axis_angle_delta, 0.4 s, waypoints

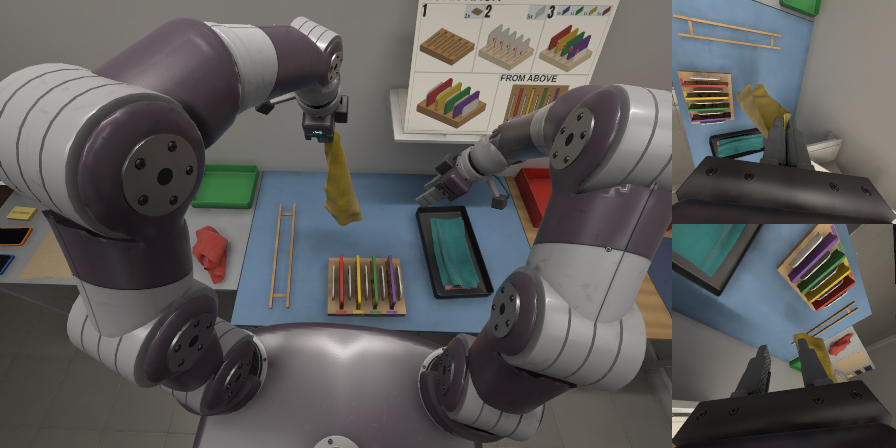R 460 -174 1133, 17 41 -90, -88 48 6, 39. L 480 64 1277, 41 0 -91, 91 0 41, 6. Base. Head 5 57. Camera 12 5 1678, 54 4 -84, 8 -100 0

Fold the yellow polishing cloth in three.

right position: -0.8 -0.2 -1.3; rotation: 0.14 -0.37 0.92 13.4
left position: 0.0 0.0 0.0; gripper: 0.0
base: 0.0 0.0 0.0
head: 0.1 0.0
